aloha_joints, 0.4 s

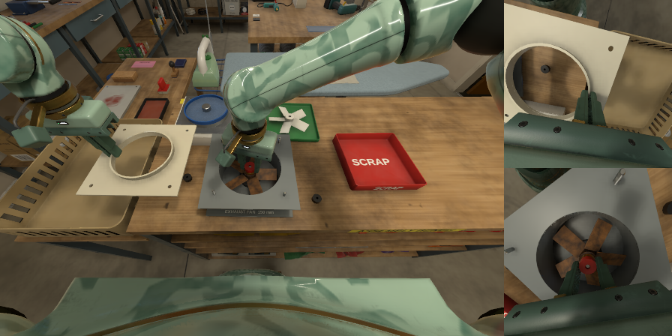R joints 121 7 -117 105 127 -74 127, 409 6 73, 0 -1 -100, 29 96 -1, 29. L joints 136 69 -123 123 133 -102 81, 404 325 142, 0 0 -100, 1 100 0, 3. Torso joints 285. Base. Camera 158 1 447, 55 0 -84, 0 -100 0
[2.380, 1.212, -2.147, 2.152, 2.319, -1.785, 1.410, 0.03, 2.112, 0.119, -2.034, 1.831, 2.220, -1.298, 2.215, 0.26, 0.285, 0.000, 0.000, 0.000]

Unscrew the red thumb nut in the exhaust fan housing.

[2.381, 1.213, -2.147, 2.153, 2.321, -1.785, 1.409, 0.00, 1.954, 0.180, -1.868, 1.826, 2.167, -1.520, 1.343, 0.01, 0.285, 0.000, 0.000, 0.000]
